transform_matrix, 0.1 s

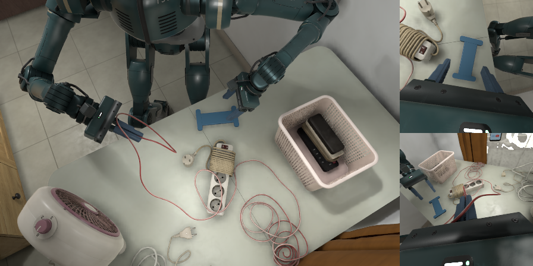R 475 20 231, 23 86 -45, 97 -26 -1, 2. L 293 267 99, 10 -48 -87, -98 -19 -1, 72. Camera 746 217 911, -40 -4 -92, -8 100 -1
right matrix: 0.126 0.965 0.230 0.475 0.434 -0.262 0.862 0.020 0.892 -0.009 -0.452 0.231; gripper: 0.002
left matrix: 0.158 -0.983 0.098 0.293 -0.857 -0.185 -0.480 0.267 0.490 -0.008 -0.872 0.099; gripper: 0.072

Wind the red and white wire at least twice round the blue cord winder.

right matrix: 0.152 0.950 0.272 0.471 0.449 -0.312 0.837 0.020 0.881 -0.005 -0.474 0.268; gripper: 0.000
left matrix: 0.162 -0.982 0.092 0.287 -0.864 -0.186 -0.468 0.273 0.477 -0.004 -0.879 0.053
